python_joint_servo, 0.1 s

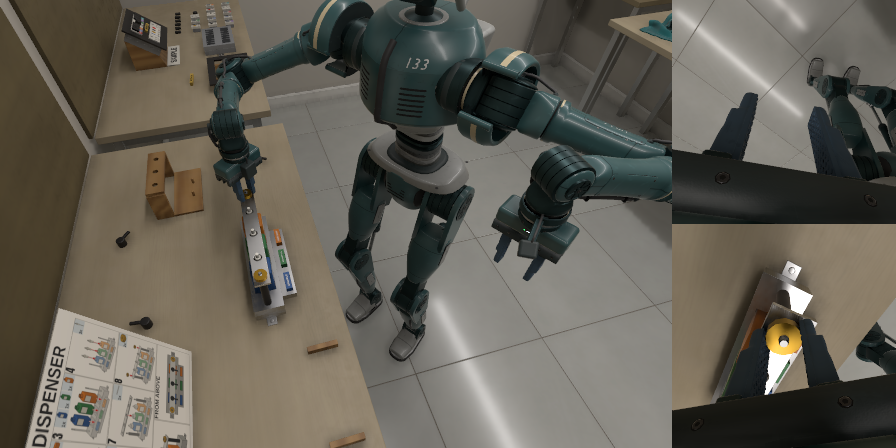R joints 54 49 -60 113 70 -101 138, 408 -215 976, -1 0 -100, -99 -15 1, 27. L joints 119 104 -102 132 -83 107 -150, 260 408 1110, -1 0 -100, -1 -100 0, 46. Torso joints 484. Base. Camera 771 486 1687, -47 -48 -74, -70 71 -2
right.servo_j([0.936, 0.851, -1.040, 1.978, 1.214, -1.757, 2.410])
right.gripper.move(0.027)
left.servo_j([2.084, 1.813, -1.777, 2.307, -1.454, 1.871, -2.622])
left.gripper.move(0.046)
torso.move(0.484)
base.move(0.000, 0.000, 0.000)

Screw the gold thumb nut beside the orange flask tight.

right.servo_j([0.937, 0.850, -1.039, 1.974, 1.214, -1.757, 2.416])
right.gripper.move(0.038)
